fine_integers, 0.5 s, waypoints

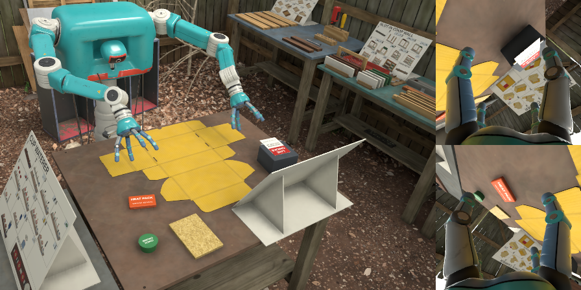R 752 -159 890, 74 3 -67, -3 100 2, 126, tips 0 -74 123, 73 0 123, 0 73 123, -86 0 116. L 746 328 893, 75 2 -67, -3 100 0, 126, tips 0 74 123, 74 0 122, 0 -74 122, -74 0 122. Base. Camera 1822 -606 1706, -67 50 -55, 54 84 9
75191,-15861,89009,-264,23017,327,12610,0,-7363,12254,7285,0,12264,0,7290,12261,-8562,0,11559,74592,32759,89318,-323,22990,85,12610,0,7407,12256,7365,0,12249,0,-7423,12237,-7367,0,12248,0,0,0

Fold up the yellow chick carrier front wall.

75362,-16304,82172,-264,23032,312,12610,0,-7438,12236,7388,0,12219,0,7391,12216,-7438,0,12192,74941,32671,82070,-251,22964,15,12610,0,7504,12180,7391,0,12294,0,-7418,12192,-7391,0,12294,-57,8,-15
